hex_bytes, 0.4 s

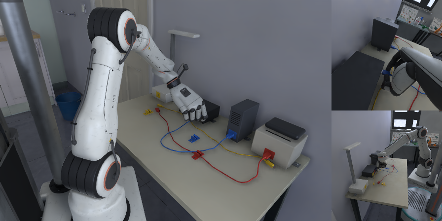R 152 509 845, 24 95 18, 61 -1 -79, 3, tips 23 49 154, 25 83 157, 9 64 89, -14 61 80, -31 60 72. Base. Camera 530, 1 48 88, 100 -2 0

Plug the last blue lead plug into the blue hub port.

82A7F98187EF7FC828FFF800800800800800800800800800800800800800800800800800800
